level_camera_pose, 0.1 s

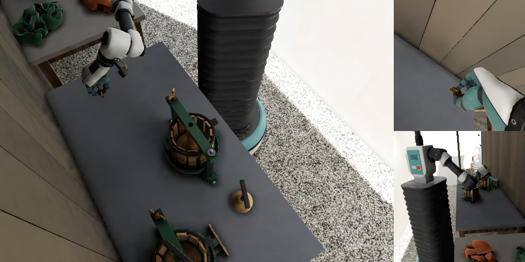R -358 886 656, -6 100 6, -88 -2 -48, 6, tips 15 32 124, 15 62 125, 7 45 63, -10 43 56, -22 42 51. Base. Camera 1104, -1 87 48, 100 1 0
R411721414494600506412498452006t500500500i500500500m500500500r500500500l500500500 B500500500

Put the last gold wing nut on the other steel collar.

R420714407495600507422500438000t502512496i502488496r500499500
